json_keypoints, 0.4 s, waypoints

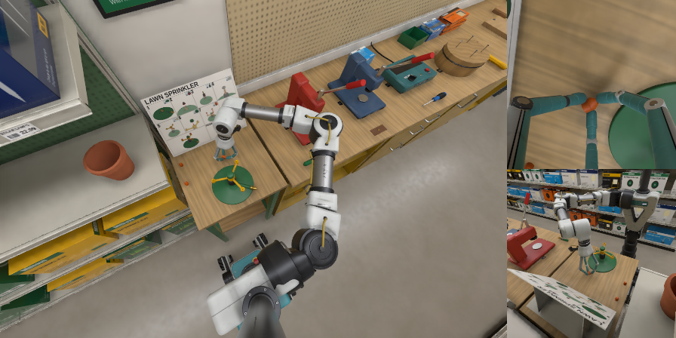R 581 -139 27, 9 11 -99, -98 20 -7, 17, tips 0 -15 199, 12 7 199, -13 8 199. Camera 94 -37 908, 37 -20 -91, -48 -88 0
{"arm": {"points": [569.8, -152.3, 145.4, 598.9, -142.9, 28.0, 563.2, -135.7, 25.4], "thumb": [0.0, -14.7, 198.6], "index": [11.8, 6.9, 199.1], "middle": [-13.5, 8.0, 199.3]}}

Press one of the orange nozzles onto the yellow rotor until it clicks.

{"arm": {"points": [570.0, -152.7, 161.8, 591.7, -141.9, 43.8, 570.6, -137.7, 42.3], "thumb": [0.0, -11.1, 197.6], "index": [7.2, 4.8, 197.8], "middle": [-8.3, 4.9, 197.8]}}
